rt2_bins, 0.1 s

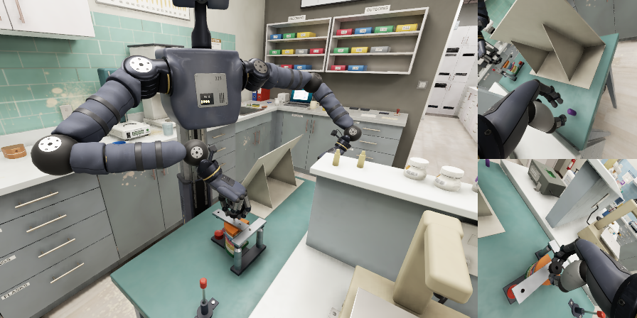R 394 -81 148, 0 0 -100, 69 72 0, 21, tips 15 29 124, 24 65 125, 7 65 125, -10 43 56, -22 41 51. L 291 495 86, 0 0 -100, 33 95 0, 23, tips 15 -28 124, 24 -66 126, 6 -66 125, -10 -40 66, -21 -39 59. Base. Camera 867 -377 566, -77 51 -39, 55 84 1

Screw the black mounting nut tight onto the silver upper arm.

0 128 128 125 128 128 128 239 128 128 128 128 128 128 128 128 128 128 128 128 128 128 128 128 128 128 128 128 128 193 128 128 128 128 128 128 128 128 128 128 128 128 128 128 128 128 128 128
